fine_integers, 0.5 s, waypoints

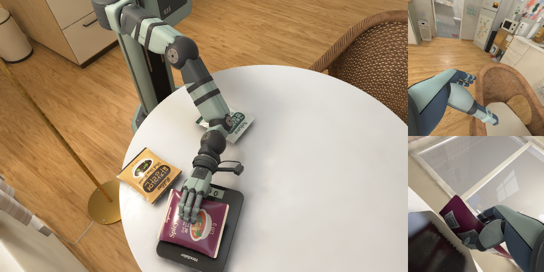R 636 -533 799, 27 -76 -59, 19 -56 81, 30, tips 12 15 104, 17 57 105, 3 58 105, -11 58 102. L 493 377 944, 84 -19 -51, -8 -97 23, 81, tips 13 10 103, 18 -89 104, 3 -89 105, -11 -90 102. Camera 846 -689 1449, -41 44 -80, 79 61 -7
63600,-53302,79910,21808,3704,1912,2998,1220,1506,10444,1697,5720,10543,294,5809,10527,-1052,5822,10176,49289,37715,94434,25349,637,14091,8060,1260,1027,10332,1775,-8897,10428,336,-8946,10527,-1057,-9014,10208

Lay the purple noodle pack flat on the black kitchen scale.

63668,-53262,79069,21786,3726,1938,1502,1300,3509,10041,1673,4231,10092,348,5282,10355,-1038,5666,10121,49279,37759,94428,25336,641,14105,8060,1259,1027,10332,1776,-8897,10428,335,-8946,10526,-1057,-9014,10208
